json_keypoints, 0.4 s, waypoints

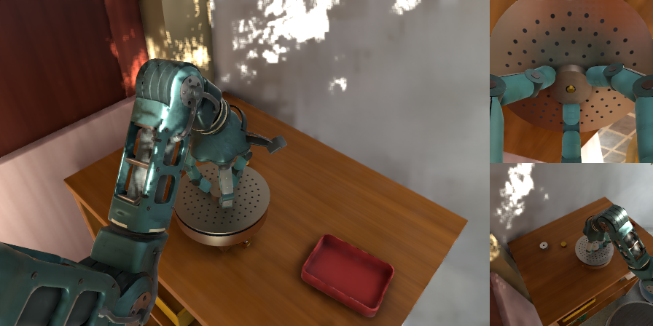R 474 103 105, 0 0 -100, -99 11 0, 34, tips 0 -26 151, 21 12 150, -22 13 151. Camera 152 -213 583, 57 46 -68, 64 -77 0
{"arm": {"points": [474.4, 103.1, 225.0, 501.3, 99.9, 105.0, 447.5, 105.7, 105.0], "thumb": [0.0, -25.9, 151.0], "index": [21.5, 12.4, 150.4], "middle": [-22.0, 12.7, 150.9]}}

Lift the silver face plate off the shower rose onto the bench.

{"arm": {"points": [490.7, 94.1, 255.8, 510.4, 91.1, 135.8, 471.1, 96.3, 135.8], "thumb": [0.0, -7.7, 142.7], "index": [-1.8, -1.0, 137.4], "middle": [2.5, -1.8, 137.5]}}
